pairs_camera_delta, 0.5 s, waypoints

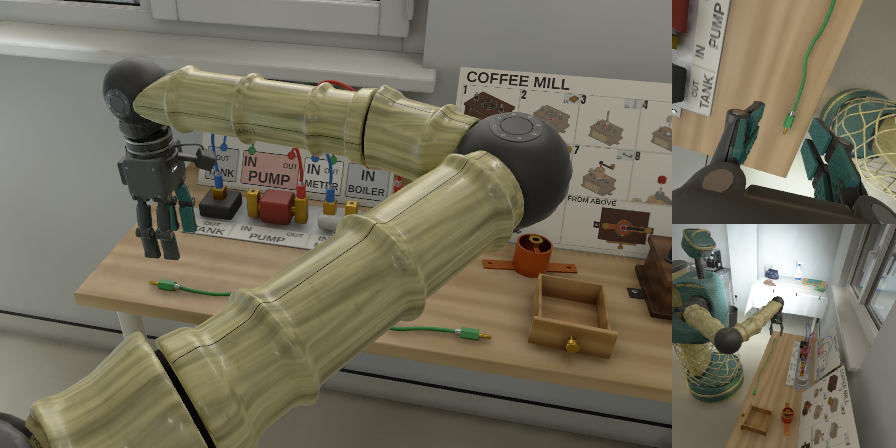R -252 16 907, 2 82 58, -17 57 -80, 60. Camera 619, 1 -83 -55

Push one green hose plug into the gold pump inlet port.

position x=-2 y=+16 z=-3 rotation rx=-1.1 ry=+0.2 rz=+2.6
